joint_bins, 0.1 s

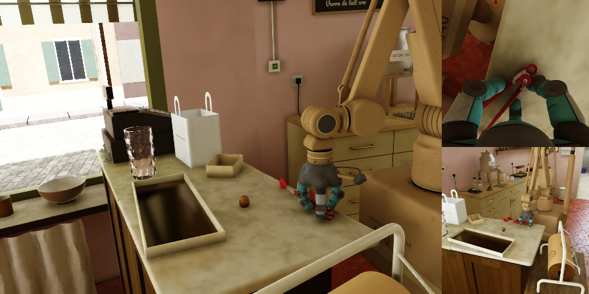R joints 2 20 159 -1 90 -8, 376 -11 24, 0 -1 -100, 99 11 0, 39, tips 0 -29 120, 26 15 120, -26 15 120. Torso joints 198. Camera 747 740 410, -17 -95 -26, -98 19 -7

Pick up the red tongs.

128 129 128 128 128 128 63 128 127 127 129 128 126 127 128 126 128
